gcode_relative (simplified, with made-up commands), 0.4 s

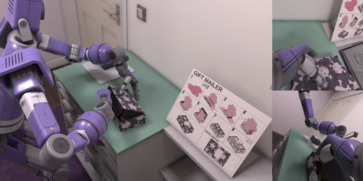R 373 -108 903, 20 49 -85, 17 83 52, 0, tips 15 42 123, 21 52 125, 4 49 125, -13 51 122. L 510 -106 901, -38 -68 -63, -82 -7 57, 96, tips 14 11 123, 21 -104 125, 4 -104 126, -13 -105 122. Base. Camera 152 -1115 1817, 28 72 -64, 93 -36 1

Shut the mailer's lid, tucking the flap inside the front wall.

T1 G91 G1 X5.5 Y1.1 Z-5.4 A0.2 B-2.3 C-0.9 S0.0
T2 M100 (thumb) 1.1 -0.5 0.1
